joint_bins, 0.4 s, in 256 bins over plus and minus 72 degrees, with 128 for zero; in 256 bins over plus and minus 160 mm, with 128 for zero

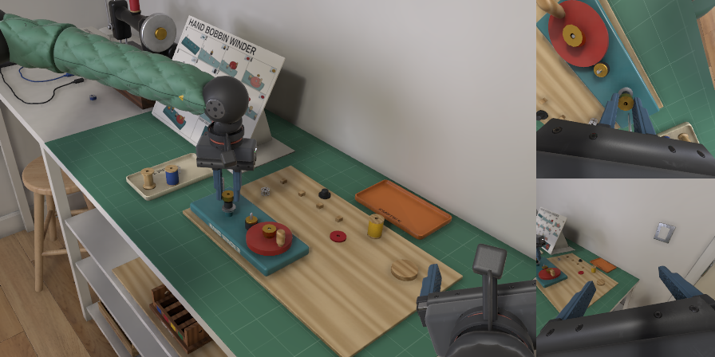R joints 13 56 20 138 -114 60 -10, 627 -396 300, 89 42 -17, 45 -79 43, 110. L joints 108 44 -107 112 -80 81 -76, 715 161 83, 0 0 -100, -63 78 1, 24. Torso joints 499. Camera 129 -547 716, 59 60 -54, 71 -70 1

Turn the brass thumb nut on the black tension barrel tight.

128 128 128 128 128 128 128 255 125 129 132 128 126 131 44 33 127
